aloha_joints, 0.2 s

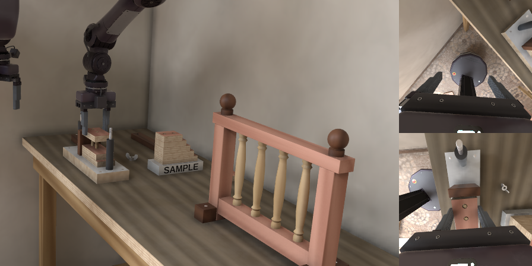R joints 87 27 -122 99 -58 -7 -85, 415 -113 118, -1 0 -100, 92 -40 0, 55. L joints -32 2 -12 136 -18 -105 42, 271 144 179, 0 -1 -100, 24 -97 1, 110. Torso joints 860. Base. Camera -808 -1242 540, 83 51 -24, 54 -84 7
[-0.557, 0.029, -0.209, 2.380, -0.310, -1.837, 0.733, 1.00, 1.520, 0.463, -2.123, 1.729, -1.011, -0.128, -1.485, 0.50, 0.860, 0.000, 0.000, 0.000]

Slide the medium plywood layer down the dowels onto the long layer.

[-0.557, 0.029, -0.209, 2.380, -0.310, -1.837, 0.733, 1.00, 1.469, 0.444, -2.138, 1.676, -0.971, -0.151, -1.498, 0.41, 0.860, 0.000, 0.000, 0.000]
